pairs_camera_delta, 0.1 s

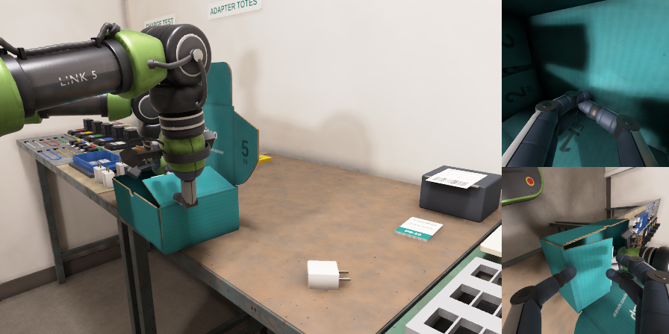R -130 32 609, -28 52 81, -45 -82 36, 49, tips 0 -21 142, 12 52 147, -12 37 146. L -135 88 768, 45 89 -6, -45 29 84, 0, tips 0 -1 140, 12 -1 144, -12 0 144. Base. Camera 299, -3 -97 -26

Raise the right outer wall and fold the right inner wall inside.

R: position x=+2 y=+1 z=+1 rotation rx=+0.4 ry=+0.0 rz=+0.0 grip=+22 thumb thumb_x=+0 thumb_y=-28 thumb_z=+3 index index_x=+0 index_y=-9 index_z=-1 middle middle_x=+0 middle_y=+6 middle_z=+0 | L: position x=+0 y=+3 z=+1 rotation rx=+0.1 ry=+0.0 rz=+0.1 thumb thumb_x=+0 thumb_y=-8 thumb_z=-6 index index_x=+0 index_y=+12 index_z=-6 middle middle_x=+0 middle_y=+10 middle_z=-6 | base forward=+0 left=+0 turn_left=+0.0
